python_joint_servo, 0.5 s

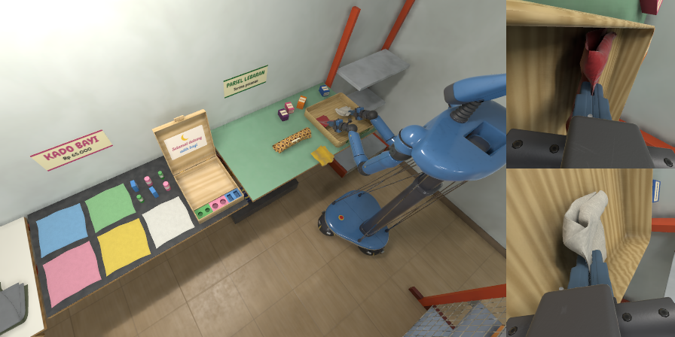R joints -4 7 101 -11 -55 -77, 652 -212 903, 80 -11 -59, 58 -8 81, 6. L joints -26 11 92 -28 -51 122, 653 28 901, 86 -1 -52, 52 -1 86, 3. Torso joints 662. Base. Camera -117 1347 2323, 43 -33 -84, -55 -83 5
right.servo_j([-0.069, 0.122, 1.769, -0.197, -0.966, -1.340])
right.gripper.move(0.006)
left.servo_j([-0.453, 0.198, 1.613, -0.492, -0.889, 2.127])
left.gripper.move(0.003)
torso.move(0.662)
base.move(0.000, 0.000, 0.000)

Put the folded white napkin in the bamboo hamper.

right.servo_j([-0.066, 0.119, 1.756, -0.176, -1.022, -1.350])
right.gripper.move(0.002)
left.servo_j([-0.454, 0.190, 1.611, -0.448, -0.938, 2.106])
left.gripper.move(0.005)
